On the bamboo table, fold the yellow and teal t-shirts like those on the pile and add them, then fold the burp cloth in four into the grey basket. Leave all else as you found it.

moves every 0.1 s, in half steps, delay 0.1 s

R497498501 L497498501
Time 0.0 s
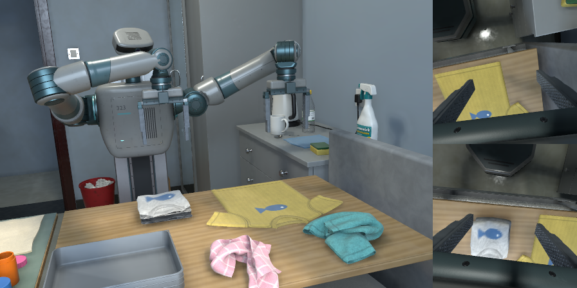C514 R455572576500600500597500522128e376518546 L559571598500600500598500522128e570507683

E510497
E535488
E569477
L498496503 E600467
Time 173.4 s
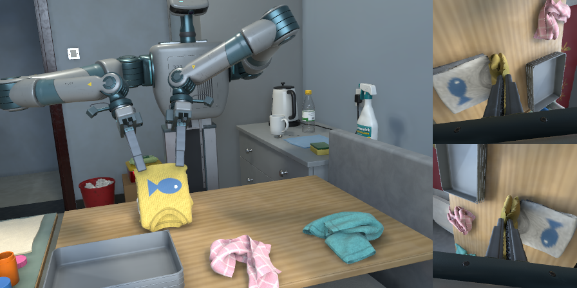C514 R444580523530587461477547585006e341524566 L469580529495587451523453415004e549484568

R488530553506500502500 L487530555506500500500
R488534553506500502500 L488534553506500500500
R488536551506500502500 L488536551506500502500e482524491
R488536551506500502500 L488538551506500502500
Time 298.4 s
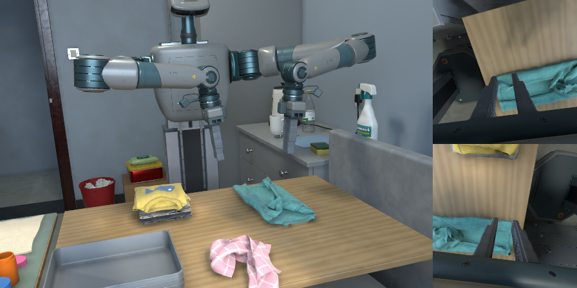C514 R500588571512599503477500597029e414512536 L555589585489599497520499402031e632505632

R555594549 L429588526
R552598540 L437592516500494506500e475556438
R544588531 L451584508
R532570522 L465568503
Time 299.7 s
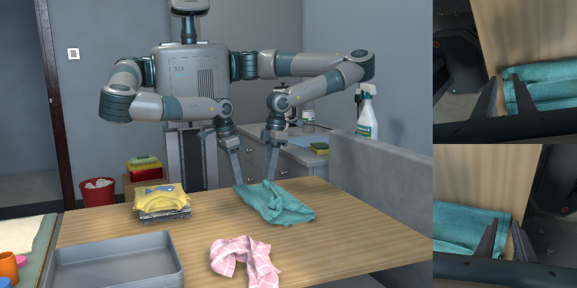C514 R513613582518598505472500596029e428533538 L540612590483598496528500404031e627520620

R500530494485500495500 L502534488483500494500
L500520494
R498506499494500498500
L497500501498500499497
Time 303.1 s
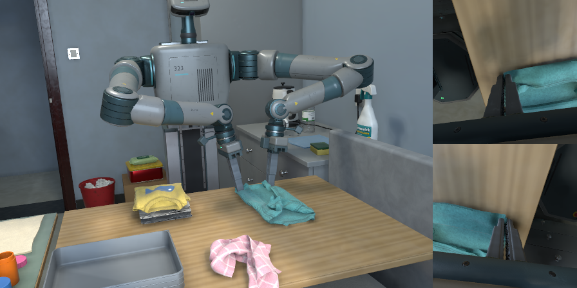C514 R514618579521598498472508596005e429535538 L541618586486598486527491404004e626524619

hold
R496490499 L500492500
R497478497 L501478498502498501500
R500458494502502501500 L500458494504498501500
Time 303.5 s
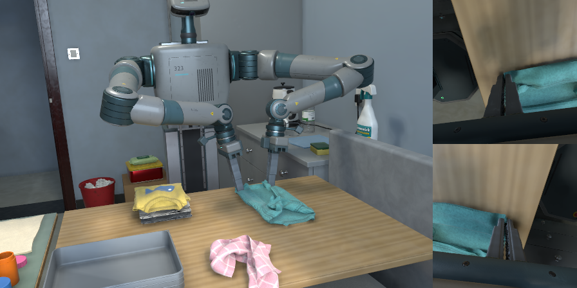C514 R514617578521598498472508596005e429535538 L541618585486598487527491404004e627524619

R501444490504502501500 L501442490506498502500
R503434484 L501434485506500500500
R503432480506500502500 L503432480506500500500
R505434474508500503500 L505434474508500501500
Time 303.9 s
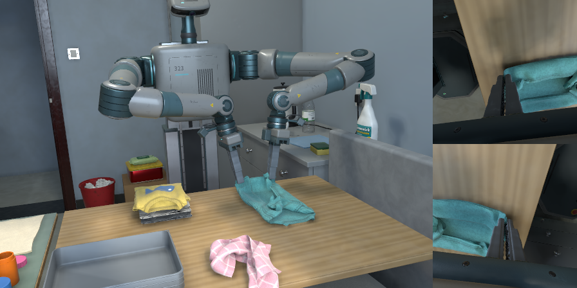C514 R515609576520598499473507596005e428529537 L542609583485598489528493404004e627519620

R507436468508500503500 L506436470509500503500
R509440463509500503500 L508438465509500503500
R510442459510500501500 L510442459509500503500e496456494
R512448455510500501500 L510448453508500503500
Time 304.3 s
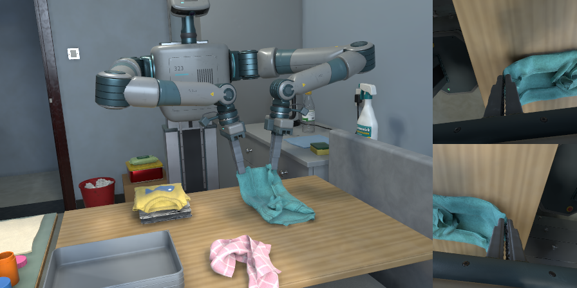C514 R516599571518598503472502596005e427522536 L543599578484599494528498404004e627512619

R511452451508500501500 L512452449509500503500
R513460445508500503500 L513460445509500503500
R514466441508500503500 L514466441510500501500
R515472440509502503500 L515472440508500501500
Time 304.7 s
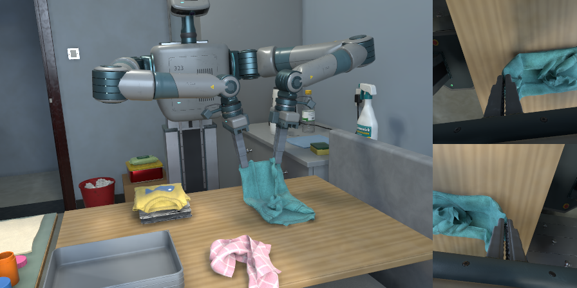C514 R519592563517598508472497596005e425518536 L545592570482598499528504404003e626507618

R516476438508502501500 L516476438508500501500
R514480435508500501500e511492500 L516478438508500503500
R514482435508500501500e515496501 L516482436508500503500e478494467
R516486436508500503500 L516488436508500503500
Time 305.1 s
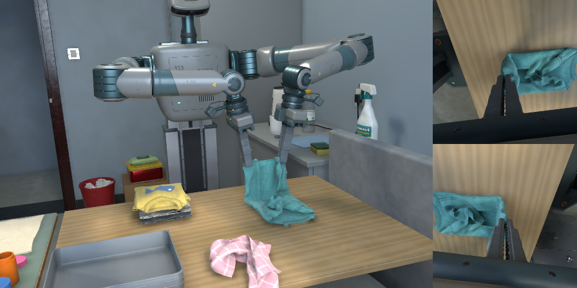C514 R521589553516598513473491596004e426517536 L548589560481598504528509404003e623505614

R516492436508500503500 L517492434506500502500
R516502436506500502500 L517500434506500500500
R517508434506500500500 L517506434506500500500
R514514435506502500500 L516514436506500500500
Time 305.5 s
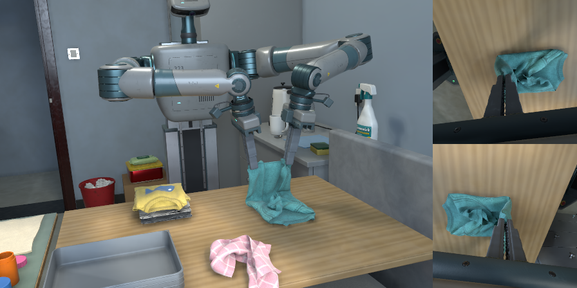C514 R525588542515597518473487595004e429517537 L551588549480598508528513405003e620505608

R514520437506502502500 L516520438506500502500
R515524440506500502500 L515524440506500502500e467522456
R515528440506500502500 L517528440506500502500e462520452
R514530441506500502500 L517532440506500502500
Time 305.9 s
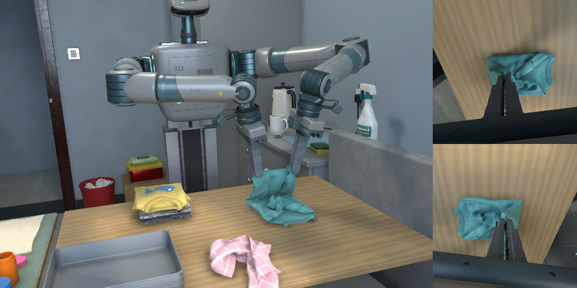C514 R527591532514597522473483595004e434521538 L554591539479597512527518405003e615508602

R512534443 L514536443
R512540447504500501500 L512540447504498499500
R512544449e560526517 L513544452
R512548453502500501500e560526521 L512548453503500499500
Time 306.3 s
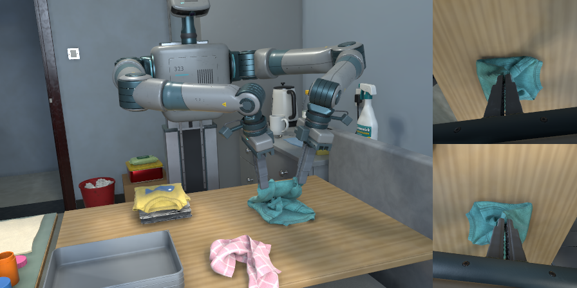C514 R530597522513596525473479594004e442525539 L557597530478596515528521406003e610512595

R509552457502500501500 L513552458502500501500
R507556462 L510556461502500501500
R506558466 L508558467
R504552476 L505552474
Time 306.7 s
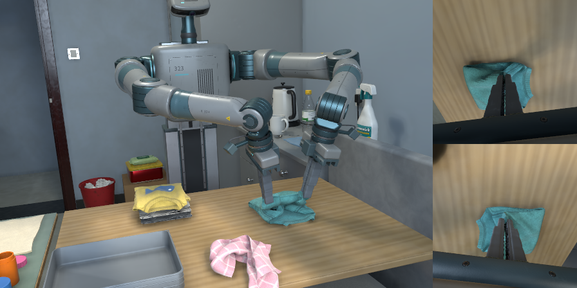C514 R532606515512596527473477594004e451529543 L559606523477596517527523407003e604518590

R502542484 L504542482
R501526492 L501526490
hold
hold
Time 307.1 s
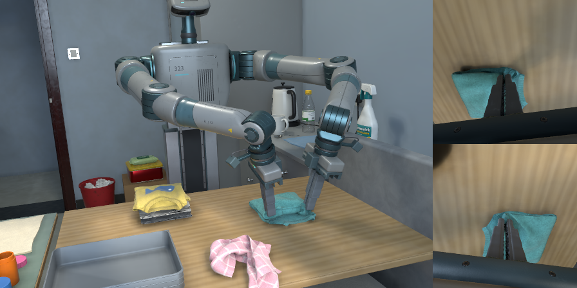C514 R533613512512596526473478594004e456534546 L560613519477596516528523407003e600523587

hold
hold
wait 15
R499498497494500498513 L499496497494500498514
R503498492487500495514 L499496491487502495515
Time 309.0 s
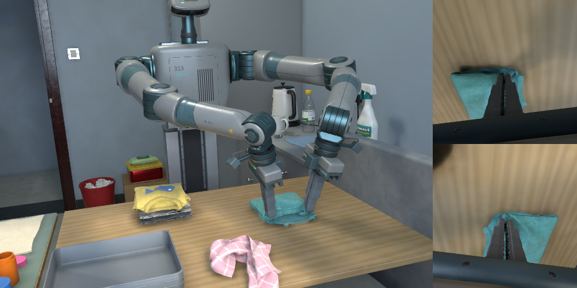C514 R533613512512596526473478594004e457534546 L560613519477596516528522407003e600523587

R505496479475500493500 L504496478475502493500e518484515
R508490471467500491504e458482481 L507490468465502490504
R503466473471500492500 L507464473469500491500
R499438485479500493500 L507434486477500494500
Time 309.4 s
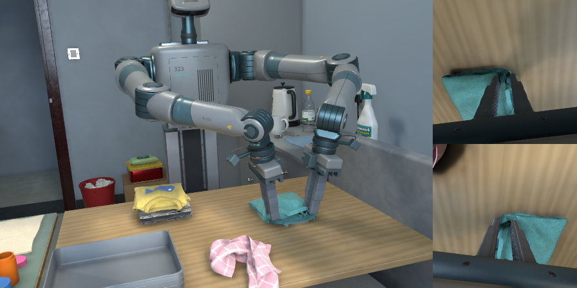C514 R534612508515598513473492596022e452533544 L561613516481598504528509404022e603521589

R490416492489500496500 L507418498487500495500
R478408496494500500504 L509414510494500494504
R461410497494500504500 L509420522498500493500
R444418495497500508500e460442488 L511426536501500492500
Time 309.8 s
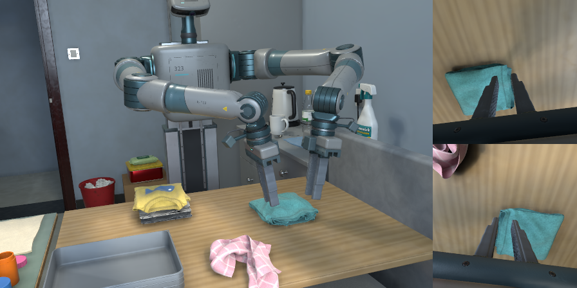C514 R533600506517598506473499596026e445525540 L562601515485599496528500404026e607514593

R432426493497500508500e452448487 L509436546503500492500
R422432492499500508500e447454488 L509444552503500492500
R418438492500500506500e440462489 L507452558505500493500
R414442491499500508504 L507458558503500492503
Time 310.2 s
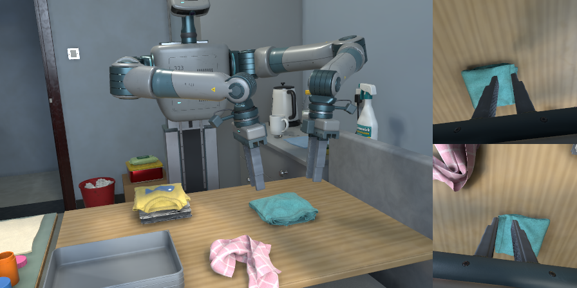C514 R523589505513599504473500596026e437516538 L564591522489599496528500404026e611507597

R413446488499500508500 L505464559505500493500
R414444486499500508500 L505468557503500492500e517474525
R414444485497500508500 L503474556503500492500e514476522
R415444483497500508500 L502478556e514478522
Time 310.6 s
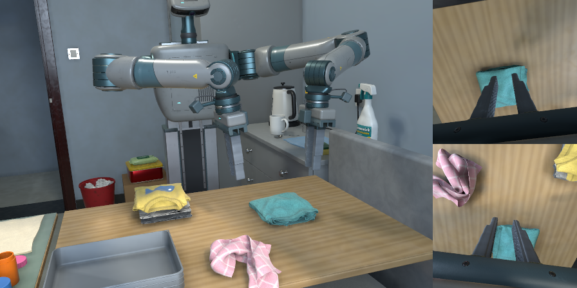C514 R511581503510599503473500596030e426510536 L565586530492600498528500404029e615502603

R414446478497500508500 L500480555504500495500
R416446474499500508500 L500482555504500495500
R415448470500500506500 L500484553504500495500
R416450466500500506500e463472504 L498486552502500494500
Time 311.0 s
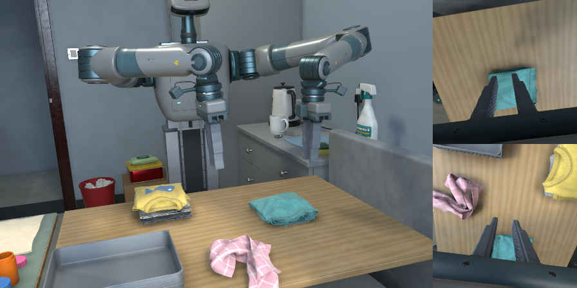C514 R496572499505600502473500596030e417504536 L566583539496600499528500404029e618498607

R415452464497500508500e464472504 L498488552502500494500
R420454463e469476504 L497490552502500494500
R429460466498500506500e475482504 L497492545502500494500
R444470472e487486502 L496494537
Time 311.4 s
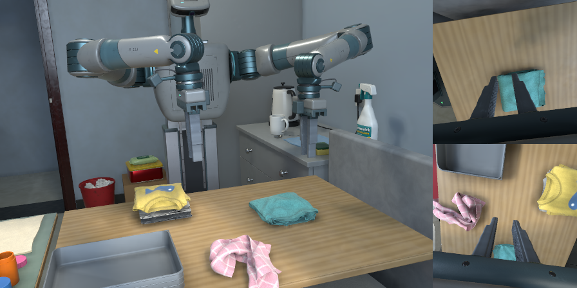C514 R483564493502600501473500596030e410500537 L566581547499600500528500404029e620497611

R464482483499500504500
hold
R492494499499500502500
L499498504
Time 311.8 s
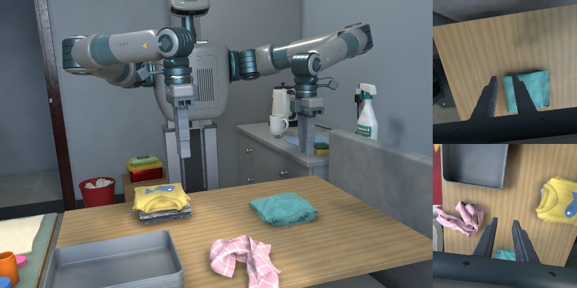C514 R478562490500600500473500596030e407498538 L566581550500600500528500404029e621496613

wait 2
R493498502 L495498502500492500500
R489498500 L493500502500484500500
R481498500 L489500500500470500500
R475496500 L487500502500460500500
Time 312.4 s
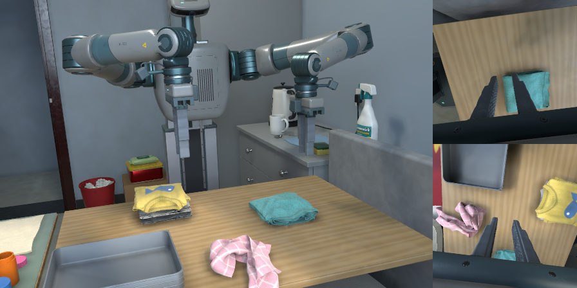C514 R477561490500600500473500596030e406497538 L565581551500600500531500405029e621496613

R470496500 L485500501500454500500
R466496501 L485502501500450500500e488494485
R466496501 L485502501500450500500
R466496501 L485504501500448500500
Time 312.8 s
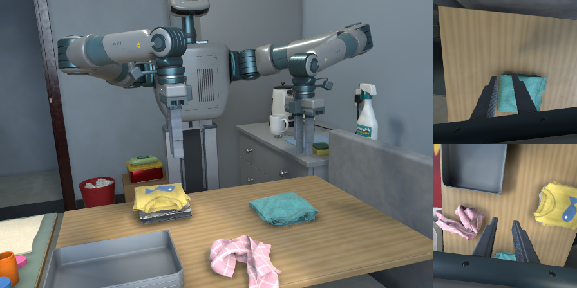C514 R473561489500600500473500596030e403497538 L564581551500600500552500415029e620496612

R466494499 L485504501500450500500
R466494499 L485504499500450500500
R466494499 L485504499500450500500
R464496500 L483506500500448500500
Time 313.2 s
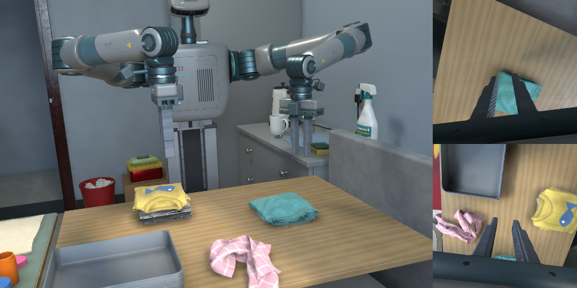C514 R469561489500600500473500596030e398498539 L562582550500600500571500430029e619495610

R464496500 L483506500500448500500
R464496500 L483506500501448498500e487496483
R462496499 L484506498501450498500e487494483
R462496499 L484506498498450499503e485496482
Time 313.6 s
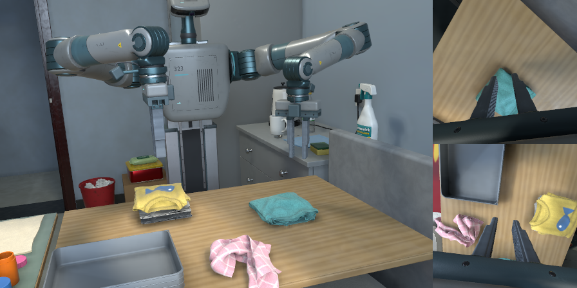C514 R463560488500600500473500596030e394498539 L559584550500600500590500456029e618496608

R462496499 L484508498498450499500e490500486
R462496499 L485508501500448500500e490502486
R463494497 L485508499500448500500e487502483
R463494497 L484508498500448500500
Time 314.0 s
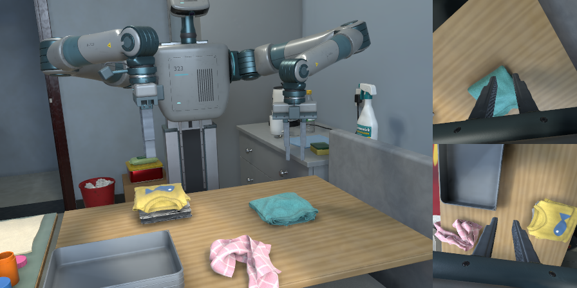C514 R457560488500600500473500596030e389498540 L557585550500600500599500483032e616495606

R461494497 L484508498500450500500
R460496499 L484508498500450500500
R460494499 L484508498498450499500
R458494498e481496506 L484508498497450501500
